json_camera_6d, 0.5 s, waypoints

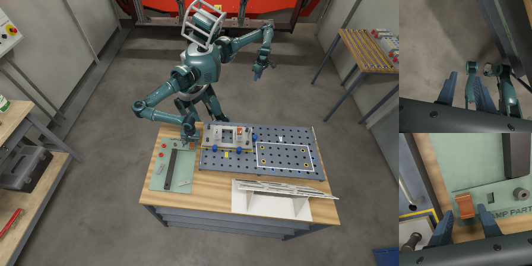R -52 62 1212, 3 57 82, -99 -8 9, 43. L 407 -387 1341, 3 57 82, -76 54 -35, 30. Base. Camera 1915, -3 -57 -82
{"right": {"position": [-0.052, 0.062, 1.212], "rotation": [-0.112, 0.816, -0.566, -0.993, -0.077, 0.085], "gripper": 0.043}, "left": {"position": [0.407, -0.387, 1.341], "rotation": [0.644, 0.615, -0.455, -0.764, 0.541, -0.351], "gripper": 0.030}, "base": [0.000, 0.000, 0.000]}

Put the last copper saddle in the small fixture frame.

{"right": {"position": [-0.051, 0.080, 1.241], "rotation": [-0.113, 0.816, -0.567, -0.993, -0.078, 0.085], "gripper": 0.043}, "left": {"position": [0.408, -0.387, 1.341], "rotation": [0.644, 0.616, -0.454, -0.764, 0.540, -0.352], "gripper": 0.030}, "base": [0.000, 0.000, 0.000]}
